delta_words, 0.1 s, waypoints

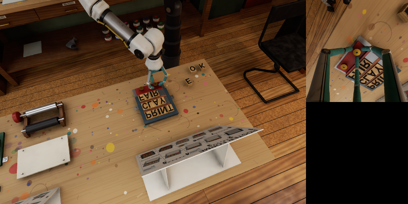R -9 810 643, 2 100 -1, 48 -2 -88, 34, tips 0 -24 199, 21 12 199, -20 12 199. Base. Camera 839, -2 84 54, 100 3 0

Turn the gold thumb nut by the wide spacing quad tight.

R down 2 tipnear 1 ccw 13 close 9t500505500i496498500m504498500 B500500500
